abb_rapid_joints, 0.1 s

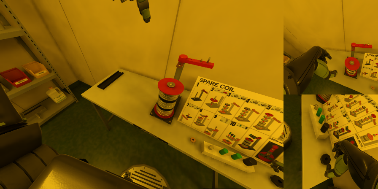R joints 65 104 -96 91 140 -45 -83, 297 -538 34, 0 1 -100, 77 64 0, 30, tips 16 16 107, 16 79 107, 6 43 74, -10 40 66, -21 39 59. L joints 147 36 -80 103 102 -104 100, 359 99 550, 22 -30 -93, -90 -42 -8, 29, tips 15 -16 125, 15 -77 125, 6 -43 74, -10 -41 66, -21 -39 60. Torso joints 336. Base. Head 17 45. Camera 97 22 567, 67 21 -71, 30 -95 0
T_ROB_R: MoveAbsJ [64.7,104.1,-96.1,91.3,140.4,-45.0,-82.6], vmax, fine, tool0;
T_ROB_R: g_MoveTo 30.4;
T_ROB_R: Set_thumb [15.5,15.8,107.4];
T_ROB_R: Set_index [15.8,79.0,107.2];
T_ROB_R: Set_middle [6.3,43.3,73.9];
T_ROB_R: Set_ring [-9.6,40.4,65.7];
T_ROB_R: Set_little [-21.0,39.0,59.4];
T_ROB_L: MoveAbsJ [146.8,35.8,-80.4,102.7,101.9,-103.8,100.5], vmax, fine, tool0;
T_ROB_L: g_MoveTo 29.1;
T_ROB_L: Set_thumb [15.3,-16.2,124.7];
T_ROB_L: Set_index [14.9,-77.4,125.4];
T_ROB_L: Set_middle [6.3,-43.2,74.2];
T_ROB_L: Set_ring [-9.7,-40.8,66.3];
T_ROB_L: Set_little [-21.4,-39.3,59.7];
Set_torso [336.4];
Set_base [0.0,0.0,0.0];
Set_head [17.3,45.4];

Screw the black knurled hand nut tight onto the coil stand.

T_ROB_R: MoveAbsJ [64.6,103.6,-97.2,91.1,141.0,-43.9,-83.8], vmax, fine, tool0;
T_ROB_R: g_MoveTo 30.5;
T_ROB_R: Set_thumb [15.6,15.8,107.4];
T_ROB_R: Set_index [15.5,79.0,107.1];
T_ROB_R: Set_middle [6.3,43.3,74.0];
T_ROB_R: Set_ring [-9.6,40.1,65.3];
T_ROB_R: Set_little [-21.3,39.4,59.0];
T_ROB_L: g_MoveTo 29.2;
T_ROB_L: Set_thumb [15.4,-16.0,124.7];
T_ROB_L: Set_index [14.9,-77.5,125.4];
T_ROB_L: Set_middle [6.3,-43.2,74.3];
T_ROB_L: Set_ring [-9.8,-40.8,66.5];
T_ROB_L: Set_little [-20.9,-39.4,58.9];
Set_base [0.0,-0.1,0.0];
